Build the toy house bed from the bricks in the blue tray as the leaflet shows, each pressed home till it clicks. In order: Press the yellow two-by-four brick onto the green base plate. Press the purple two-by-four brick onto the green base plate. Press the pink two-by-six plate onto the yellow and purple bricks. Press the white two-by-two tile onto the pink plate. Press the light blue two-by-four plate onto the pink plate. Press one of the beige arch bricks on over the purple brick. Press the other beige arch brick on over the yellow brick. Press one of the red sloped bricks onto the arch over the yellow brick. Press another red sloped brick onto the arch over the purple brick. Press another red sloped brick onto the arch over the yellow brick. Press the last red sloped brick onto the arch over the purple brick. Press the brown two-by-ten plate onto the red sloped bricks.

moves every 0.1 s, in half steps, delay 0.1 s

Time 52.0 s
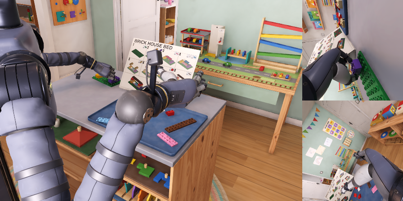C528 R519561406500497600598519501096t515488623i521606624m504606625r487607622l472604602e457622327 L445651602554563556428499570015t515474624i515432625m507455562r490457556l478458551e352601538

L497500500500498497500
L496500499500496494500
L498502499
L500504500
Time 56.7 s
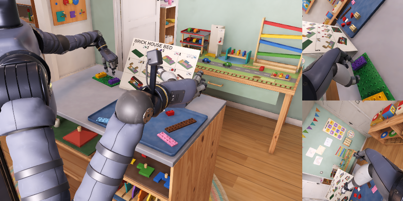C528 R519560406500497600598519501096t515488623i521606624m504606625r487607622l472604602e457622327 L440642608507599507427500568028t515483624i515423626m506456574r490460566l478461559e391586554

L500500500
hold
L500496497t500496500i500506499
L501482493501502498500t500489500i500513499
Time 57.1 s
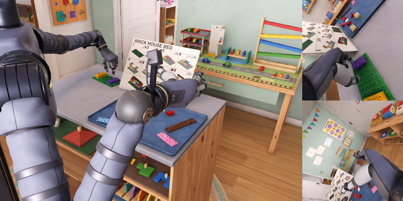C528 R519561406500497600598519501096t515488623i521606624m504606625r487607622l472604602e457622327 L440642608507599507427500568028t515483624i515423626m506456574r490460566l478461559e390586554

L501470483503506497500t500489500i500512500
L502474457505512494500t500490500i500511500
L501484430508518494500t500491500i500504500e407504493
L501490415508522491500t500497500i500505500e404490490
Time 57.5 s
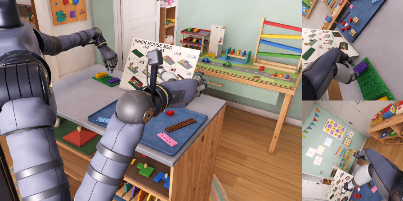C528 R519561406500497600598519501096t515488623i521606624m504606625r487607622l472604602e457622327 L441637602511599510432500573009t515471624i515437625m506456574r490460566l478461559e381588553

L503494403507526488500t500497500
L506498393506530487500t500498499i500503499
L507500386507532485500t501487497i502512496m500500498r500500498l501500498e434496479
L505500382507532482500t500499500i500502500m501500500r501500500l501500500e442512472
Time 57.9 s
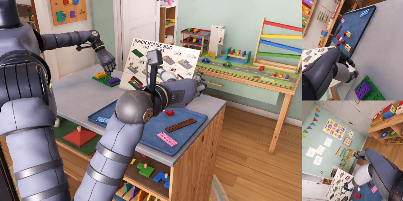C528 R519561406499497600598519501096t515488623i521606624m504606625r487607622l472604602e457622327 L442635580521597514448499585002t515466624i516442625m506456574r490460566l478461559e362584550

L503504378505534481500t501493498i501508498m500500498r500500499l500500499
L503508378504534483500t499504502i499495502m500500501r500500501l500500501
L505512376504534483500
L505514376503534481500r500500501
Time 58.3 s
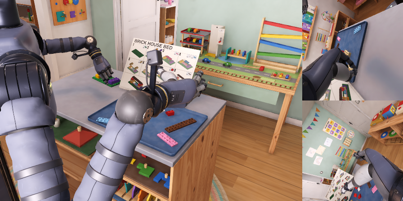C528 R519561406500497600598519501096t515488623i521606624m504606625r487607622l472604602e457622327 L444636553537592511471500596000t515462624i516445624m506456573r490460565l479461559e351589544

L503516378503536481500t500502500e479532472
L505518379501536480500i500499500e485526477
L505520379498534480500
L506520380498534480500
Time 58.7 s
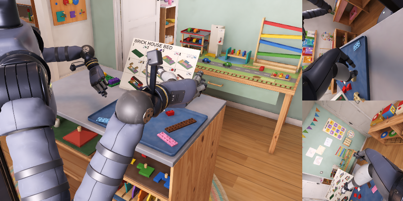C528 R519561406500497600598519501096t515488623i521606624m504606625r487607622l472604602e457622327 L445640525552586502497500600001t515465624i516442625m506456574r490460566l479461559e346596537

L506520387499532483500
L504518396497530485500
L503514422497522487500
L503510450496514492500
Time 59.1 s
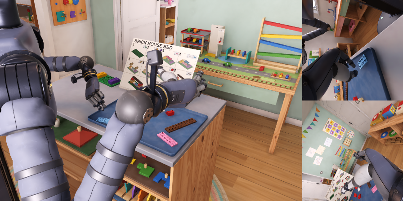C528 R519561406500497600598519501096t515488623i521606624m504606625r487607622l472604602e457622327 L447644501561578488520499598001t515465624i516442625m506456574r490460566l479461559e347603533

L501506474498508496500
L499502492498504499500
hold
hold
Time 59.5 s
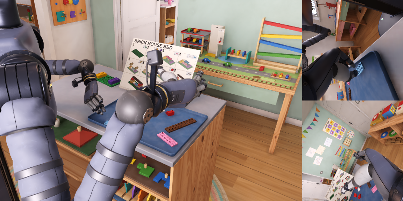C528 R519561406500497600598519501096t515488623i521606624m504606625r487607622l472604602e457622327 L447645496562576484525500597001t515465624i516442625m506456574r490460566l479461559e348606531

hold
L505486497
L514476493
L534490479
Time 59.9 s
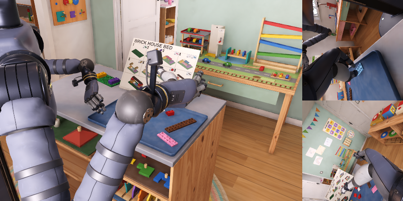C528 R519561406500497600598519501096t515488623i521606624m504606625r487607622l472604602e457622327 L448643495562576484525500597001t515465624i516442625m506456574r490460566l479461559e349606532

L551508464500502500500
L547514466
L532514477500502500500
L515508489
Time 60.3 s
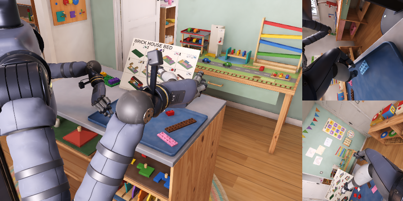C528 R519561406500497600598519501096t515488623i521606624m504606625r487607622l472604602e457622327 L457644489562577483526500596001t515465624i516442625m506456574r490460566l479461559e359612532

hold
hold
hold
L508518494
